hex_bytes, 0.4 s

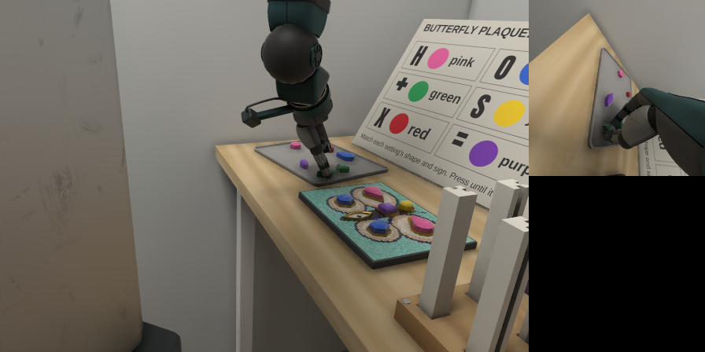R 113 242 659, 39 92 -3, 9 0 100, 4, tips 15 33 125, 16 59 126, 6 43 70. Base. Camera 262, 1 37 93, 100 -3 0

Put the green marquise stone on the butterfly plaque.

7EC7A580380D7FD81CFFF800800800800800800800800800800800800
